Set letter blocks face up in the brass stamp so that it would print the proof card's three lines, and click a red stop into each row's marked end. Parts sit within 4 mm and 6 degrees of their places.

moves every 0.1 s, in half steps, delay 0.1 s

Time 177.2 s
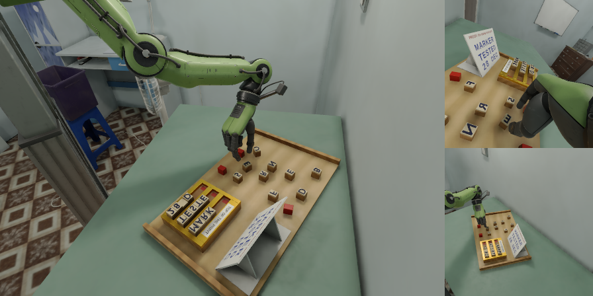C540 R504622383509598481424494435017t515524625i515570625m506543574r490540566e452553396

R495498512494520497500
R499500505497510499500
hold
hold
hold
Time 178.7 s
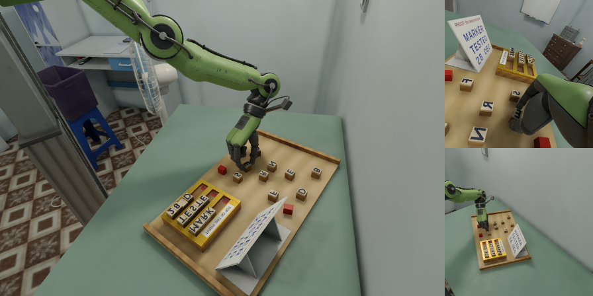C540 R506631380509598482418497443009t515530625i515565626m506543574r490540566e460547402

Rt500506498i500494498m500501499
Rt501512496i502489496m500500497r500500497
Rt502517494i503485495
Rm500500497r500500497
R500498500t502517495i502484495m500500497r500500497
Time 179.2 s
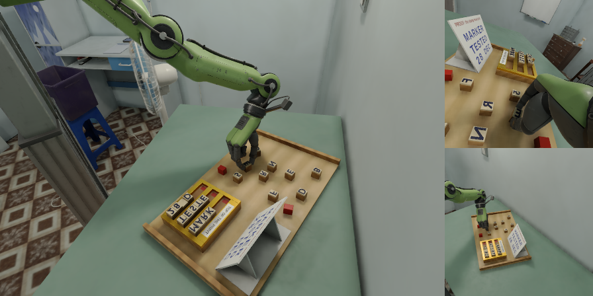C540 R506631380509598482418497443006t515532624i516564625m506543571r490540563e460547402

R500490500t501516495m500500497r500500497
R500478500496498500500m500500497
R502462496494496501500m500500497r500500497
R505450485496492500500
R515452461495478496500t502516495m500500497r500501497
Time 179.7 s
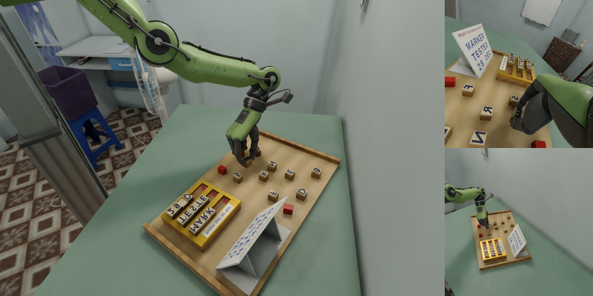C540 R507623378510597479420495441006t515532624i516564625m506543567r490540559e456550397

R520460438498462492500
R517474426497452490500
R511484422493448488500m500501498r500501499
R500488424490442487500
R490488427489438488500
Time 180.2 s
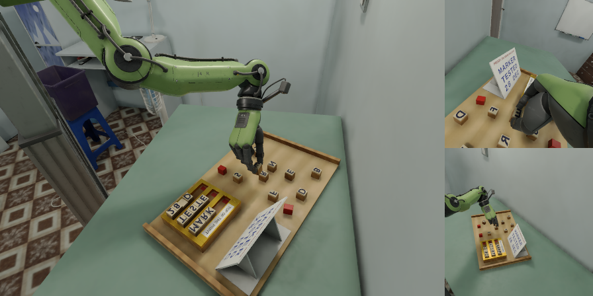C540 R512616359528594482453497412007t515532624i516564625m506544564r490542557e442552373

R483486434487436489500m500501499r499501499
R476482442488436491500
R471484454491438496500
R472486463491442501500
R472490472493446504500
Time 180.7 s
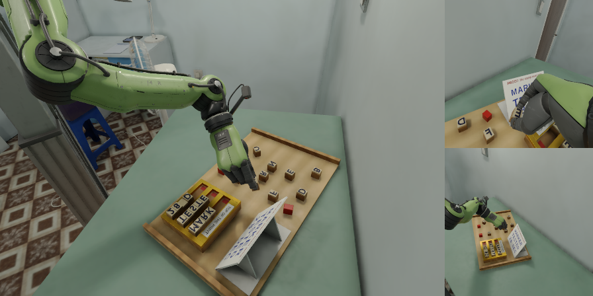C540 R506611345540591494510489401007t515532624i516564625m506545563r489543556e425537345

R474496478495452507500
R472500484497456511500
R471502489501456513500
R464508493503456517500
R458514494503458521500
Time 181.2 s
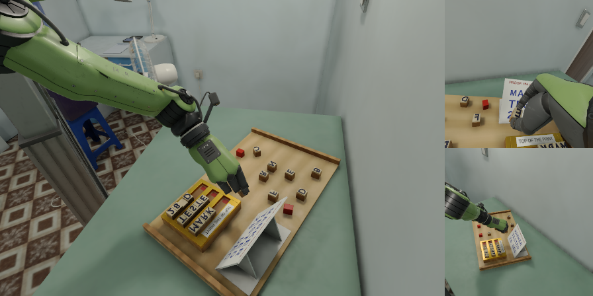C540 R498612342529595509553492415007t515532624i516564625m506545563r489543556e426516333

R450522494507458524500
R449528495510460525500
R459524496509468520500
R472514495505480513500
R485506497503490505500
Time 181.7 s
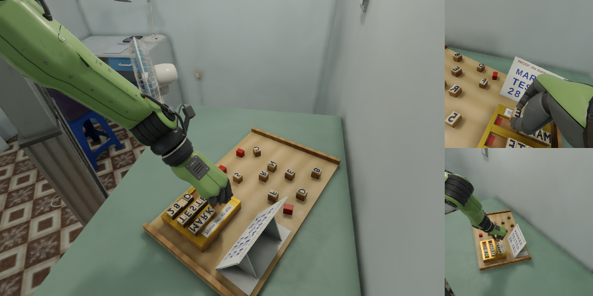C540 R486618341506598521577509436007t515532624i516564625m506545563r489543556e428507331

hold
R500498500500500500500
R500498500
hold
R497510499
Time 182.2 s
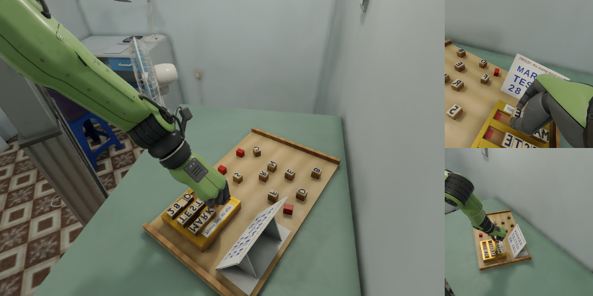C540 R486618341505598521577510437007t515532624i516564625m506545563r489543556e428506330

R497518499501500497500
R498520501502502496500
R500518500501502497500
R500514500499500498500
R501510502
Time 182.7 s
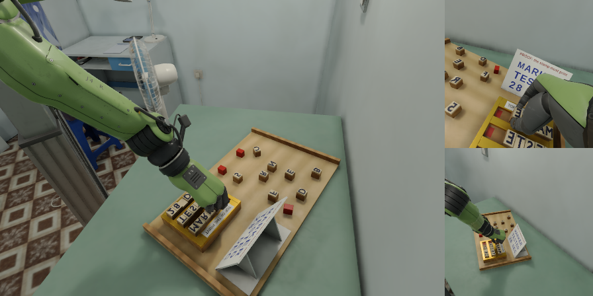C540 R485622340507597522577508437007t515532624i516564625m506545563r489543556e421515331

R503506501t503516495
R505502497502500499500
R504502495
R504502495499502498500
R501504495
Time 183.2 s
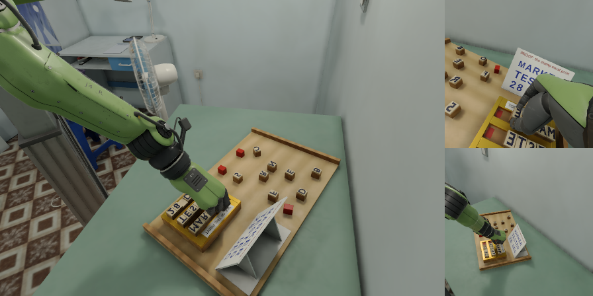C540 R486623340508597522577508437008t516531624i516563625m506545563r489543556e420516332

R498506497498500501500
R497506495
R497504495
hold
R498500497
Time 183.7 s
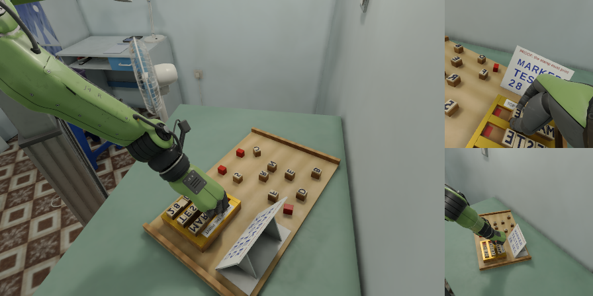C540 R485624339508597522577508437008t516531624i516563625m506545563r489543556e420517332

hold
R499500498500500500500
Rt501513496i501489497
Rt500504499i500496499
R500502500t500499500i500501500
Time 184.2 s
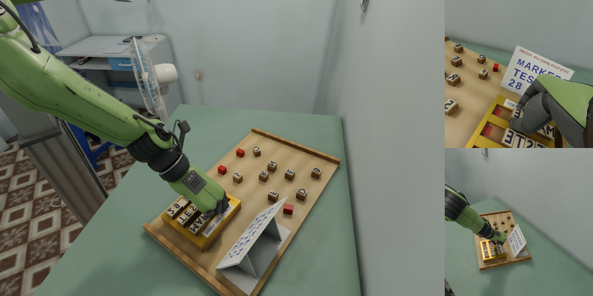C540 R485624339508597522577508437008t516531624i515563625m506545563r489543556e420517332

Rt500498500i500502500
Rt500497500i500503500
hold
Rt500498500
Rt500498500m500499502r500499502
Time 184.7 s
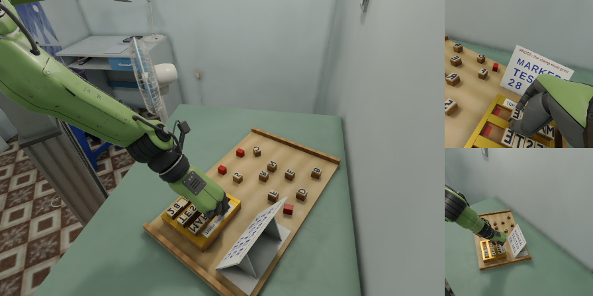C540 R485625339508597522577508437013t516527625i515566625m506545563r489543556e419518332

hold
Rt500498500
Rt500498500
Rt500497500i500499500
hold
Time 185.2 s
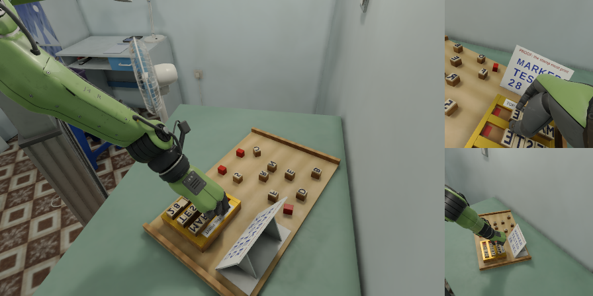C540 R485625339508597522577508437014t516527624i515567625m506544564r489542558e419517332

R501500502
hold
hold
hold
R501492502t500497501
